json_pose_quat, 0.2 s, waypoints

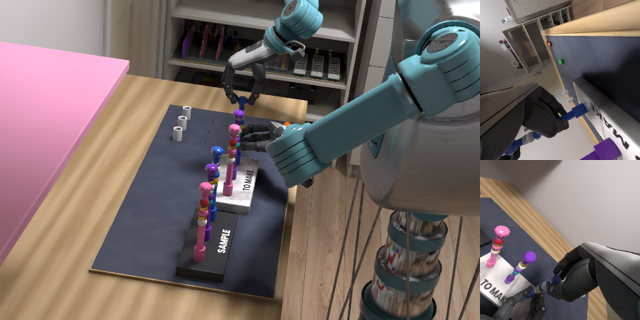R 422 -103 197, 0 -1 -100, 100 3 0, 22, tips 15 27 125, 21 64 125, 4 63 126. L 416 -103 82, 93 0 -37, 0 100 -1, 4, tips 13 -38 124, 19 -58 125, 2 -57 126. Base. Camera 305 1497 939, 6 -87 -49, -99 -12 10
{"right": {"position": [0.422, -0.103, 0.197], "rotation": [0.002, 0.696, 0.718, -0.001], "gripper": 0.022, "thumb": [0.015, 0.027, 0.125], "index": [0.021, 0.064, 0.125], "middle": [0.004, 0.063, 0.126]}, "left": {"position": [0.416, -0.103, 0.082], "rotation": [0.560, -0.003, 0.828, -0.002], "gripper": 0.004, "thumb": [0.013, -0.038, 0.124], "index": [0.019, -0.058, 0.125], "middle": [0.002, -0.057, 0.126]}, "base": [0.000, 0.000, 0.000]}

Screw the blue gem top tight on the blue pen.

{"right": {"position": [0.419, -0.103, 0.197], "rotation": [-0.001, 0.344, 0.939, -0.004], "gripper": 0.034, "thumb": [0.015, 0.022, 0.124], "index": [0.021, 0.070, 0.125], "middle": [0.004, 0.070, 0.126]}, "left": {"position": [0.416, -0.103, 0.078], "rotation": [0.558, -0.002, 0.830, 0.000], "gripper": 0.000, "thumb": [0.016, -0.071, 0.107], "index": [0.020, -0.036, 0.115], "middle": [0.004, -0.045, 0.119]}}
